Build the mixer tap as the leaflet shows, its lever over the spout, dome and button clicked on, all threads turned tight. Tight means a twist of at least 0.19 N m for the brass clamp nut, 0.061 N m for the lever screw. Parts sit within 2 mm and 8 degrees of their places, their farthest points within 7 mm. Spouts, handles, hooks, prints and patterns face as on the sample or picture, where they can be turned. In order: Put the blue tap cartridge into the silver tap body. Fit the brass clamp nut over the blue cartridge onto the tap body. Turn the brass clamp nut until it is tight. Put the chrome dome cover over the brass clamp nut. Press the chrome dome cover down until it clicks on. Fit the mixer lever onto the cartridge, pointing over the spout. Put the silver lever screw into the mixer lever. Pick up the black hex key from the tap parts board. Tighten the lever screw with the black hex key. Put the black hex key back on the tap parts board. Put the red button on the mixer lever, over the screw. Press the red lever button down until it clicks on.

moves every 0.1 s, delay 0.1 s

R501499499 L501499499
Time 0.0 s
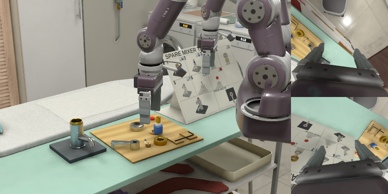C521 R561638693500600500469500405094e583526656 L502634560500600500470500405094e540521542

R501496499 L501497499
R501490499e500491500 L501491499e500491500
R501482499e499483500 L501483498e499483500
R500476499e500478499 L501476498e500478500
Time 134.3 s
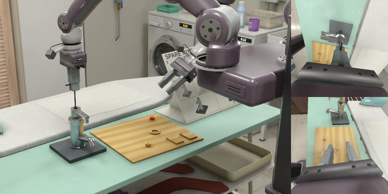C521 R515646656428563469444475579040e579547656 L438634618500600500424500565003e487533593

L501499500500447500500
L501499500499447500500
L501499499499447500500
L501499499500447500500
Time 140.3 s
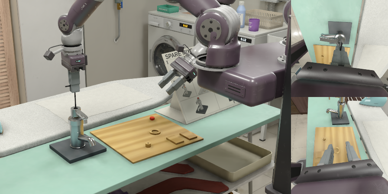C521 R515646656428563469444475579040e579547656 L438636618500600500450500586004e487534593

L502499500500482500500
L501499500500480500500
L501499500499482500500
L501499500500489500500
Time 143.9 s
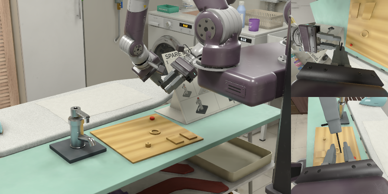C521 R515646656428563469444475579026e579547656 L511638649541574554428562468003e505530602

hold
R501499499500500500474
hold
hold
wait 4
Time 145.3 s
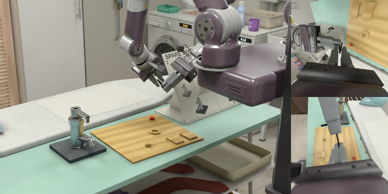C521 R515646656428563469444475579003e579547656 L511638649541574553428562469035e505530602

hold
L499495496
L495487490
R503503501 L489484485498499501500
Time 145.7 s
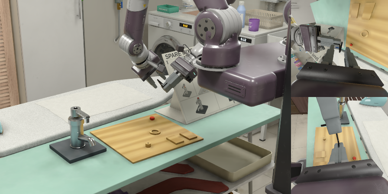C521 R515646656428563469444475579003e579547656 L510636647541574554428562468034e505528600

R507510504 L482488482495499503500
R508514504506495501500 L474497479490499507500
R508513499515488501500 L466505476483499511500
R506511494522482501500 L461510473479498513500
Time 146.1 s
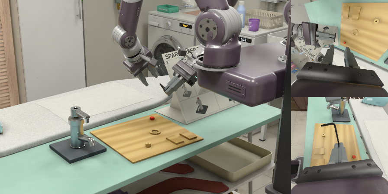C521 R517651658430564469440469574003e579550658 L501634639534582546425553461034e504523596

R505510491524479500500 L457511470478497515500
R505509489524478500500 L456511469478497516500
R506509489523477500500 L457510470478497516500
R506509490523476499500 L462507475481497514500
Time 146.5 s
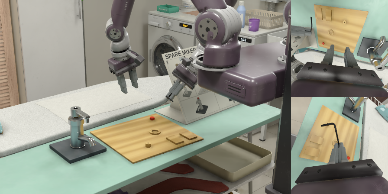C521 R519656654438574473422449536003e578550653 L482638627514597518419522446034e501520597

R506509490522475499500 L472505482485497511500
R505508490521475499500 L483503489490498508500
R506508490520474498500 L493501495
R506508490519473498500 L499499498499500502500
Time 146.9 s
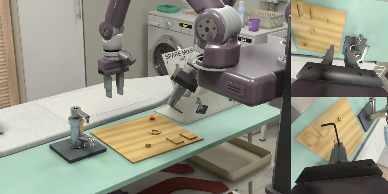C521 R521660649449583478417446488003e577550647 L471640620501600500419501442034e499522599

R506508490518473498500
R506508490517473498500
R506508490516472497500
R506509490515472496500
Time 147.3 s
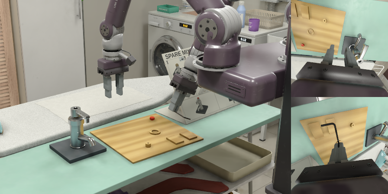C521 R523664645460590483431458441003e575550642 L471640620500600500419500442034e499522600

R506508490514471496500
R506508490513471496500
R506508490513471495500
R506508490512470495500
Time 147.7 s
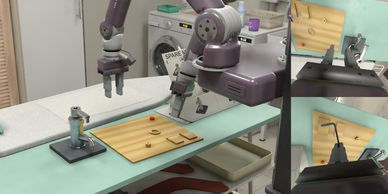C521 R525668640474596489467481408003e568550637 L471640620500600500419500442034e499522600

R506507490510470495500
R506507491509470494500
R506508491509469493500
R506509491508469493500
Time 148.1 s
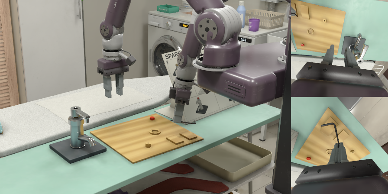C521 R527672637486599494506495400003e561550634 L471640620500600500419500442034e499522600

R505509491506469493500
R504509493505471494500
R505511494504476495500
R504514494503483496500
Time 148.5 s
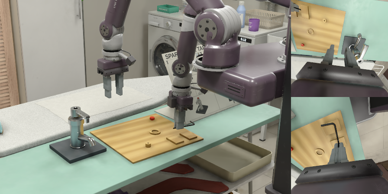C521 R529676633498600499548500413003e552552630 L471640620500600500419500442034e499522600

R503517495
R502516497
R501511499
R501506500
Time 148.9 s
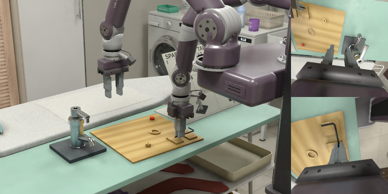C521 R529684631501600501557500418003e550559628 L471640620500600500419500442034e499522600

R501502500
R501500500
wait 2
R502500500
R502501500
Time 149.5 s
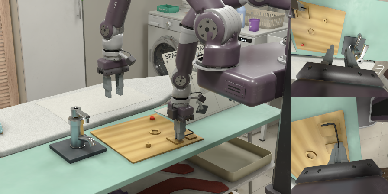C521 R529685632500600501557501418003e550561628 L471640620500600500419500442034e499522600

R502502500
R502503500
R502503500
R502502500
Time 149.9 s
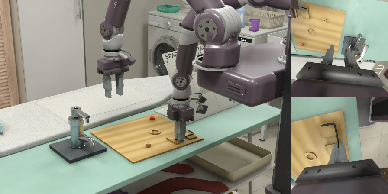C521 R530686632500600501557500418003e550562628 L471640620500600500419500442034e499522600

R501501500
R501499500
hold
hold
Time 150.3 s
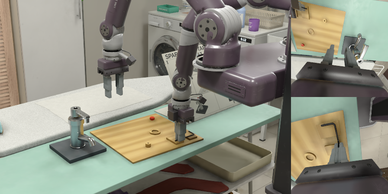C521 R530687632500600501557500418003e550563628 L471640620500600500419500442034e499522600

hold
hold
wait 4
R502498500500499500511
hold
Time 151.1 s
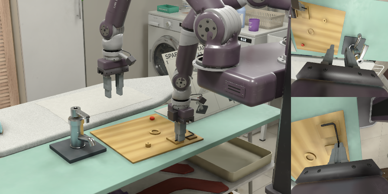C521 R530687632500600501557500418003e550563628 L471640620500600500419500442034e499522600

R501499500500500500500
hold
hold
hold
R502486500 L507500508500505500500
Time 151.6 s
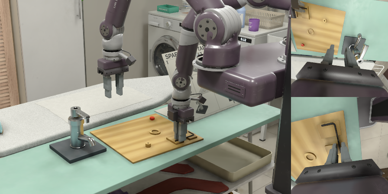C521 R530686632501600501558500418014e550563628 L471640620500600500419500442034e499522600

R504472501 L512501518500511500500
R512465506 L517502527500517500500
R520462511 L522503533500521500500
R527461516 L524506538501524500500
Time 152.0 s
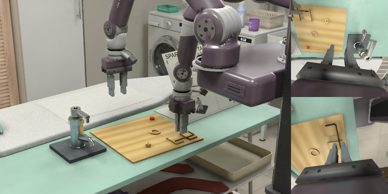C521 R532677633500600501558501418014e552553629 L475641627501600500411500455034e502523604

R533463519 L525509539501525500500
R535464520 L524512538501525500500
R536463521 L524515537501526500500
R535463521 L523518537501526500500
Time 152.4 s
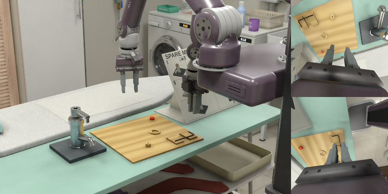C521 R544660641500600501558501418014e560535635 L485645644500600499400500490034e508529615

R535463520 L523521536501525500500
R534464520 L522523534501525500500
R535463520 L521526533501526500500
R535463520 L520528532501526500500
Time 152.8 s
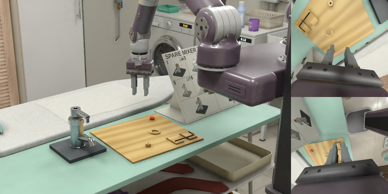C521 R559645650500600501558501418014e573519642 L494655660500600499404501529034e514540625

R535463520 L520528531501525500500
R534463520 L519528530502525500500
R534463520 L517529528502523500500
R534463520 L513529521501517500500
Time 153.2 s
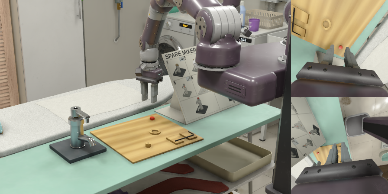C521 R574629659499600501558501418014e591505644 L502667674500600499422501563034e520556633

R534463520 L508527513501511500500
R534464520 L504522506
R533465519 L501517502
R526471515 L500511500
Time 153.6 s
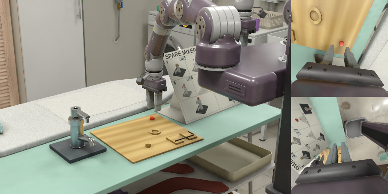C521 R590611669499600501558501418014e612493638 L506680681500600499435501576034e523573636

R518480510 L500506499
R510489505 L499503499
R503496501500500499500 L499501499
hold
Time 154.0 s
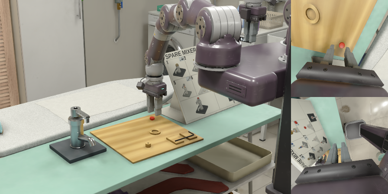C521 R597604673500600501558501418014e616491635 L506682681500600500435500576034e523575635

hold
hold
hold
hold
hold
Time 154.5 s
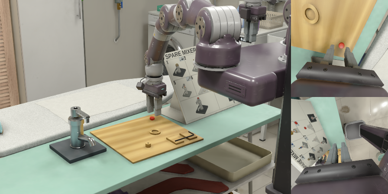C521 R597604673500600501558500418014e616491635 L506682681500600500435500576034e523575635

R499499498 L499499498
hold
hold
hold
L497505499
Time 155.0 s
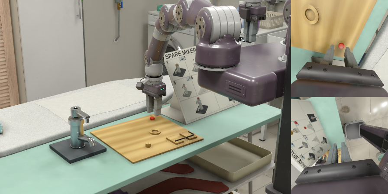C521 R596604673501600501558500418014e615491635 L506682681500600500435500576034e523575635

L493511499
L494511499
L498508499
L500504499
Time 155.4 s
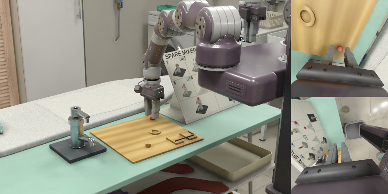C521 R596604673500600501558500418014e615491635 L504686681500600500434501576034e522580635

L501502499
hold
hold
hold
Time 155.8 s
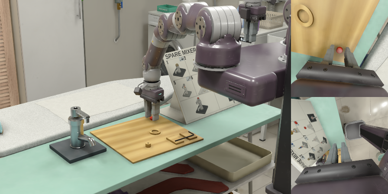C521 R596604673500600501558500418014e615491635 L504688681500600500435500576034e522582634

L500492498
L500486498
L500487499
L501491499
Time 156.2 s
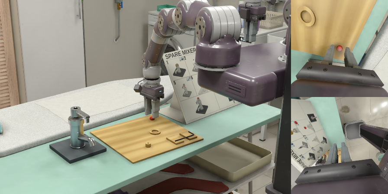C521 R596604673501600501558500418014e615491635 L504684681500600500435500576034e522578635

L500494499
hold
hold
hold
L502505500
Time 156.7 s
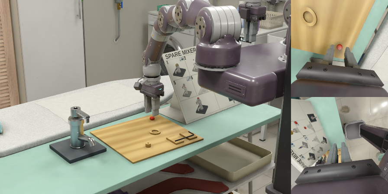C521 R596604673501600501558500418014e615491635 L504683681500600500435500576034e522576635

L502511501
L502511500
L501507499
L500504499
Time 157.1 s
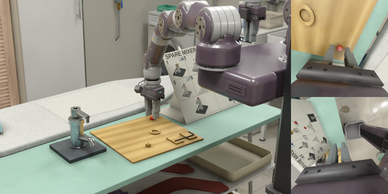C521 R596604673500600501558500418014e615491635 L505687681500600500435500576034e522581634

hold
hold
hold
L500493499
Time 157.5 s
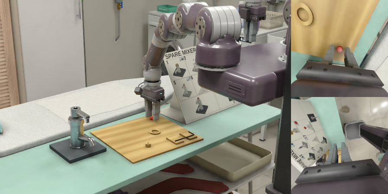C521 R596604673501600501558500418014e615491635 L504688681500600500435500576034e522582634

L500486499
L500486499
L501491498
L501495498
